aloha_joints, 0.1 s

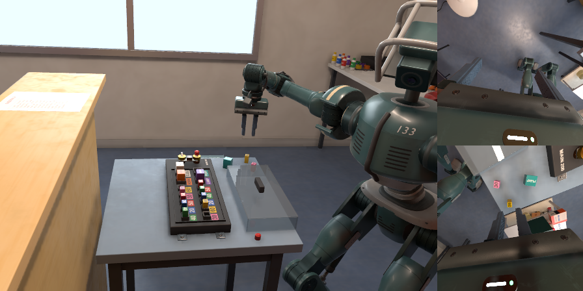R joints 88 95 -65 127 -75 108 -21, 286 -397 128, 0 0 -100, 82 -57 0, 24. L joints -11 126 26 92 126 -99 17, 391 408 261, 0 0 -100, 0 -100 0, 110. Torso joints 254. Base. Camera 1067 557 620, -52 -75 -41, -84 54 6
[-0.201, 2.192, 0.460, 1.598, 2.193, -1.732, 0.288, 1.00, 1.533, 1.663, -1.134, 2.211, -1.317, 1.884, -0.371, 0.22, 0.254, 0.000, 0.000, 0.000]

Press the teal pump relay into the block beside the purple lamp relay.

[-0.201, 2.193, 0.460, 1.597, 2.193, -1.731, 0.288, 1.00, 1.508, 1.565, -1.134, 2.113, -1.368, 1.887, -0.270, 0.37, 0.254, 0.000, 0.000, 0.000]
